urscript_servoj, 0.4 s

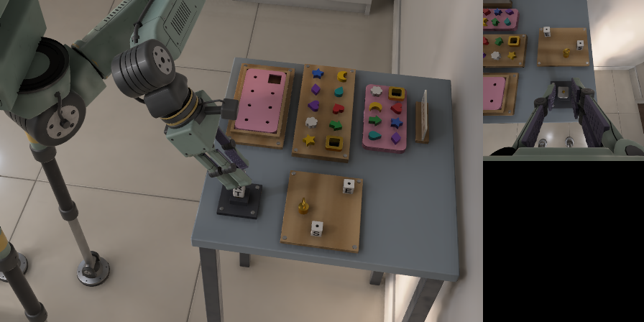R joints -53 106 52 138 -96 -99 95, 584 -106 909, 54 -4 -84, -6 -100 0, 28. Torso joints 490. Camera 670 -766 1781, -7 61 -79, 99 11 -1
servoj([-0.9279, 1.8558, 0.9158, 2.4156, -1.6797, -1.7261, 1.6546])
rq_move(196)
set_torso([0.490])

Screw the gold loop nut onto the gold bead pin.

servoj([-0.8978, 1.9171, 0.9039, 2.3402, -1.7291, -1.7700, 1.5887])
